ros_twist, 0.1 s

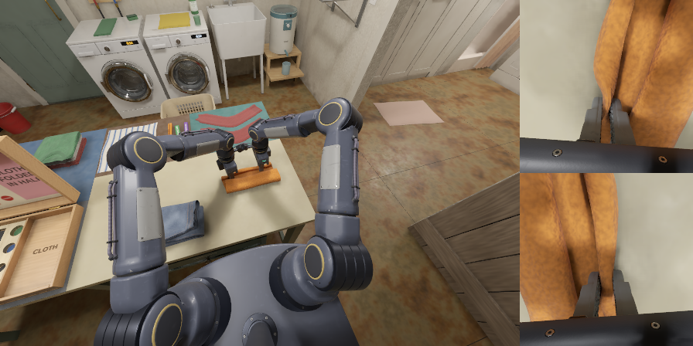R 546 -170 834, -6 0 -100, 100 0 -6, 15. L 538 -27 834, -5 -1 -100, -99 -15 5, 9. Base. Head -16 56. Camera 41 -21 1556, 54 -16 -83, -28 -96 0

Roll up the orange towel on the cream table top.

right_twist: {linear: {x: -0.002, y: 0.002, z: 0.005}, angular: {x: 0.00, y: 0.00, z: 0.00}}
right_gripper: {position: 0.012}
left_twist: {linear: {x: -0.001, y: -0.008, z: -0.008}, angular: {x: 0.00, y: 0.00, z: 0.00}}
left_gripper: {position: 0.009}
cmd_vel: {linear: {x: 0.000, y: 0.000}, angular: {z: 0.00}}
head: {pan: 0.00, tilt: 0.00}
